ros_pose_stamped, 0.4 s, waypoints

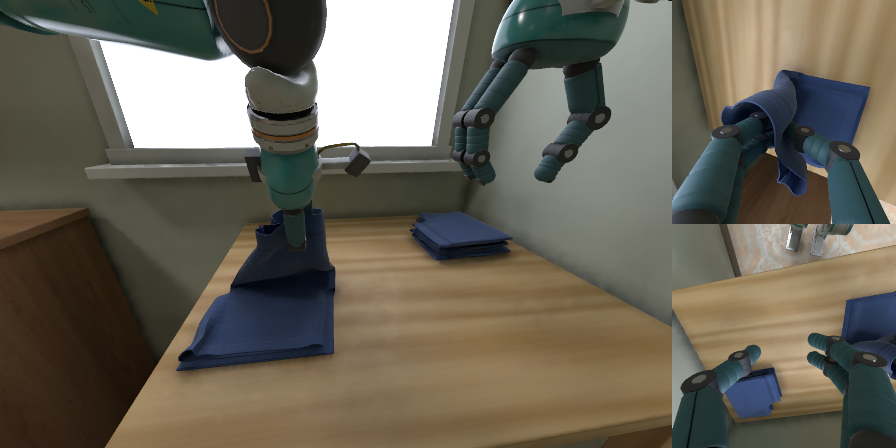R 466 -103 1011, 1 1 -100, -23 97 0, 51, tips 0 -35 145, 12 34 146, -12 34 147. L 468 137 907, 43 14 -89, -84 -30 -45, 0, tips 0 6 142, 12 -6 144, -12 -6 144. Base. Head 13 23. Camera 197 21 1044, 90 21 -38, 23 -97 0
right_pose: {position: {x: 0.4657, y: -0.1035, z: 1.0105}, orientation: {x: -0.115, y: 0.993, z: 0.002, w: 0.007}}
right_gripper: {position: 0.0515}
right_thumb: {thumb_x: 0.0000, thumb_y: -0.0346, thumb_z: 0.1454}
right_index: {index_x: 0.0115, index_y: 0.0340, index_z: 0.1463}
right_middle: {middle_x: -0.0115, middle_y: 0.0339, middle_z: 0.1467}
left_pose: {position: {x: 0.4679, y: 0.1372, z: 0.9069}, orientation: {x: -0.795, y: 0.560, z: -0.136, w: 0.187}}
left_gripper: {position: 0.0000}
left_thumb: {thumb_x: 0.0000, thumb_y: 0.0065, thumb_z: 0.1420}
left_index: {index_x: 0.0115, index_y: -0.0061, index_z: 0.1440}
left_middle: {middle_x: -0.0115, middle_y: -0.0061, middle_z: 0.1443}
base: {forward: 0.0000, left: 0.0000, turn_left: 0.000}
head: {pan: 0.228, tilt: 0.395}

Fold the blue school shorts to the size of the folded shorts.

right_pose: {position: {x: 0.4656, y: -0.1035, z: 1.0108}, orientation: {x: -0.115, y: 0.993, z: 0.002, w: 0.007}}
right_gripper: {position: 0.0522}
right_thumb: {thumb_x: 0.0000, thumb_y: -0.0350, thumb_z: 0.1455}
right_index: {index_x: 0.0115, index_y: 0.0337, index_z: 0.1464}
right_middle: {middle_x: -0.0115, middle_y: 0.0336, middle_z: 0.1468}
left_pose: {position: {x: 0.4378, y: 0.1264, z: 0.8910}, orientation: {x: -0.781, y: 0.550, z: -0.176, w: 0.239}}
left_gripper: {position: 0.0004}
left_thumb: {thumb_x: 0.0000, thumb_y: -0.0173, thumb_z: 0.1262}
left_index: {index_x: 0.0115, index_y: 0.0138, index_z: 0.1330}
left_middle: {middle_x: -0.0115, middle_y: 0.0138, middle_z: 0.1340}
